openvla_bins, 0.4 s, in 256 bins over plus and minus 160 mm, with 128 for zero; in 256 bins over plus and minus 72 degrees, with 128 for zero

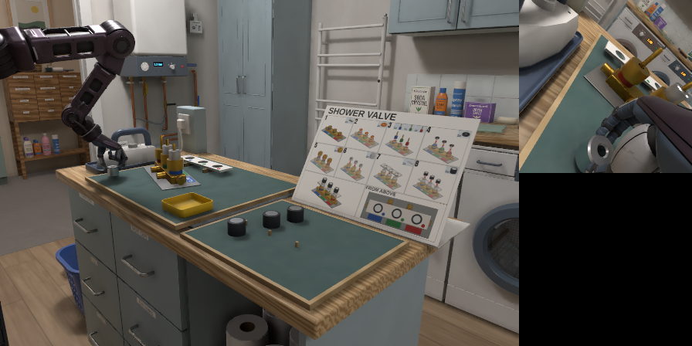R -485 -20 1283, 0 96 26, 86 -13 49, 29, tips 13 19 104, 20 60 105, 5 61 105, -8 33 49, -18 33 44. Base. Camera 372, 0 -96 -27

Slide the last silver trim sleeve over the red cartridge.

158 75 134 128 124 127 44 128 128 128 128 128 128 128 128 128 128 129 127 128 129 127 128 128 128
